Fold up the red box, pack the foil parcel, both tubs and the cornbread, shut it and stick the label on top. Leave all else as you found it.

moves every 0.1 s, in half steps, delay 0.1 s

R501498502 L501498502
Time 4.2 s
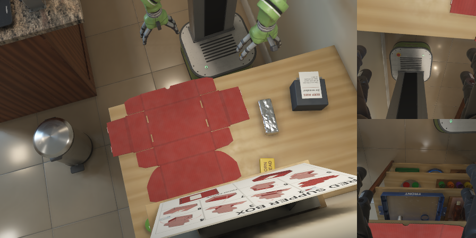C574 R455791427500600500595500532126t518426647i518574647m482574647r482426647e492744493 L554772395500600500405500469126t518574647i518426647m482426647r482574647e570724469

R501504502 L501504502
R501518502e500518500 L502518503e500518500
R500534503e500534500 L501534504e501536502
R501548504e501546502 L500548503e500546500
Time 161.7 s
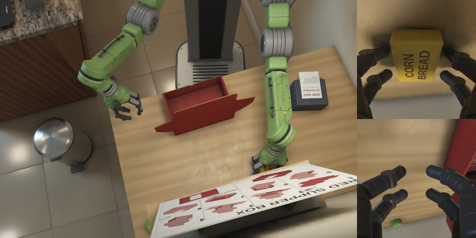C574 R432783337533592479590475535025t518479647i518520646m482521647r482479646e446748416 L561810284499594466600500497071t519544646i518457646m482457647r482544647e563742382

Lt500497500i500503500m500503500r500497500
Lt500492500i500509500m500508500r500492500
Lt500488500i500512500m500512500r500488500
Lt500488500i500512500m500512500r500488500
Lt500488500i500512500m500512500r500488500
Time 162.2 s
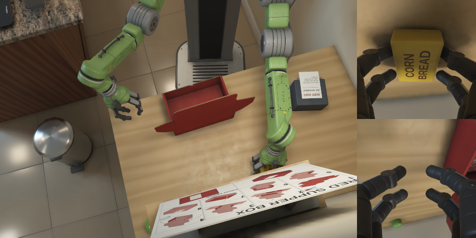C574 R432783337533592479590475535025t518479647i518520646m482521647r482479646e446748416 L561810284499594466600500497055t519535647i518464646m482465647r482535647e563742382

Lt500499500i500501500m500502500r500498500
Lt500497499i500507499m500508498r500494498
Lt500494498i500512498m500513497r500490497
L501492504m500512497
L502450519i500511498
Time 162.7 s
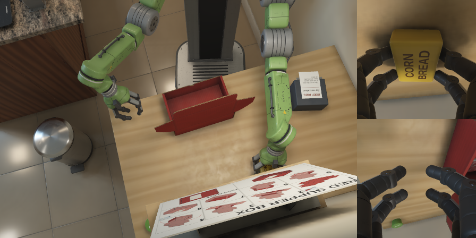C574 R432783337533592479590475535025t518479647i518520646m482521647r482479646e446748416 L561810284499594466600500497051t519533647i518466647m482467647r482533646e563742382

L502404536i500510498
L502388553m500510498
L506396565498500501500
L511422582497500502500
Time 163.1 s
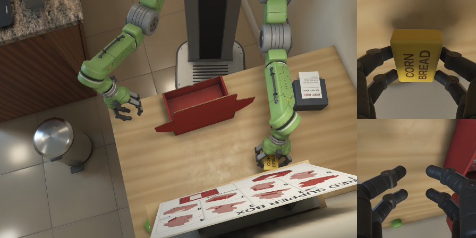C574 R432783337533592479590475535025t518479647i518520646m482521647r482479646e446748416 L561793292499594465600500498051t519533647i518466646m482467647r482533646e563745389

L515448596495498504500
L520474613494498505500
L522486623494498505500
L520494630495496506500
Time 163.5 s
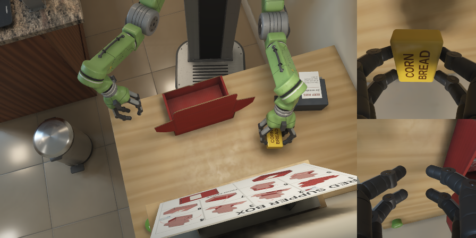C574 R432783337533592479590475535025t518479647i518520646m482521647r482479646e446748416 L564783312497592460600502499051t519533647i518466646m482467647r482533646e564752406

L514494629500496507500
L502496626512494506500
L486496621526492505500e498496557
Re499502498 L464496612540488507500e493476528
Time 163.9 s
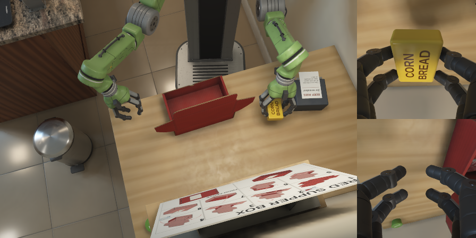C574 R432782337533592479590475535025t518479647i518520646m482521647r482479646e446748415 L566782339495593463600506503051t519533647i518466646m482467647r482533646e564758429

L448496597546486505500
L428496571540486503500
L410498547524488499500
L390496523506490498500
